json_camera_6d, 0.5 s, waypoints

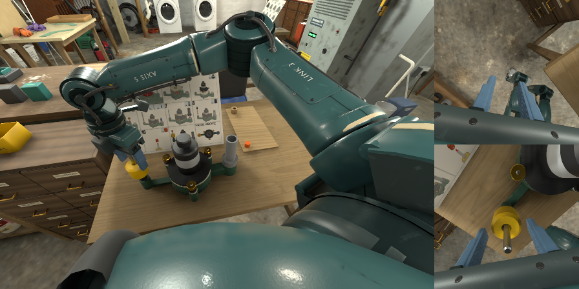R -232 45 437, 1 70 72, 91 29 -29, 66. L -495 162 150, 0 69 73, 67 -54 51, 36. Base. Head -31 47. Camera 485, 0 -68 -73
{"right": {"position": [-0.232, 0.045, 0.437], "rotation": [0.413, -0.657, 0.630, 0.911, 0.290, -0.294], "gripper": 0.066}, "left": {"position": [-0.495, 0.162, 0.150], "rotation": [-0.739, -0.488, 0.465, 0.674, -0.538, 0.506], "gripper": 0.036}, "base": [0.000, 0.000, 0.000], "head": [-0.540, 0.817]}

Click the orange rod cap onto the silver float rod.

{"right": {"position": [-0.222, -0.025, 0.421], "rotation": [0.408, -0.657, 0.634, 0.913, 0.292, -0.285], "gripper": 0.046}, "left": {"position": [-0.496, 0.162, 0.150], "rotation": [-0.732, -0.496, 0.467, 0.681, -0.531, 0.504], "gripper": 0.036}, "base": [0.000, 0.000, 0.000], "head": [-0.539, 0.817]}
